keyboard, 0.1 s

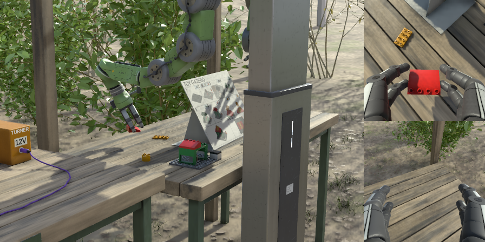R 373 295 2734, -43 58 70, 85 -1 53, 126, tips 18 -74 147, 18 74 147, -18 74 147, -18 -74 147. L -188 504 2263, 42 90 11, 25 0 -97, 57, tips 18 36 146, 18 -36 147, -18 -39 147, -18 38 147. Base. Camera 585, 0 21 98, 100 0 0

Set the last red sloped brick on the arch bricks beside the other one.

L> r10 s1 q4 middle 0 1 0
